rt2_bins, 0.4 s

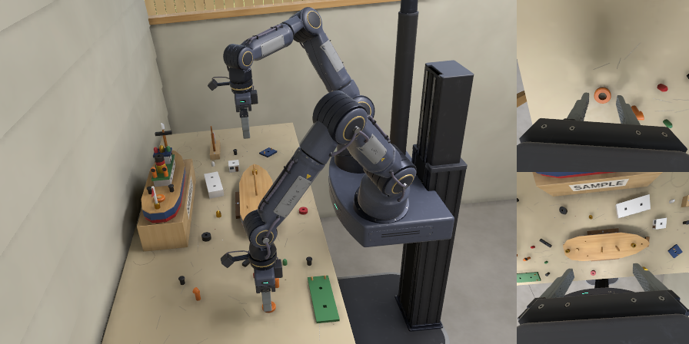R 441 -62 305, 0 0 -100, 0 -100 0, 110. L 428 412 38, 0 0 -100, 0 -100 0, 50. Base. Camera 422 1258 914, 0 -86 -51, -100 5 -8

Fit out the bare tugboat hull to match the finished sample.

0 128 128 128 128 128 128 0 126 129 111 126 127 128 139 128 128 128
